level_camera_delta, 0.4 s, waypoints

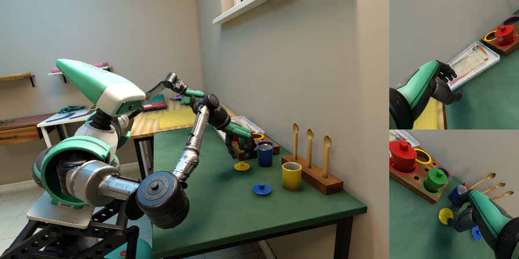R 119 352 733, 0 100 1, 99 0 17, 26, tips 16 27 124, 24 68 125, 6 68 125, -10 40 66, -21 39 59. L 8 287 1138, 18 98 2, -98 18 -11, 41, tips 14 -19 124, 21 -75 125, 4 -75 126, -13 -75 122, -28 -77 109. Base. Camera 1189, -4 31 95, 99 11 0

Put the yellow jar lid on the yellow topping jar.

R502510500500500501498t500499500i500499500m500499501r501500501l500500501 L500499500500500500501t500500500i500500500m500501500r500501500l500501500 B500500500
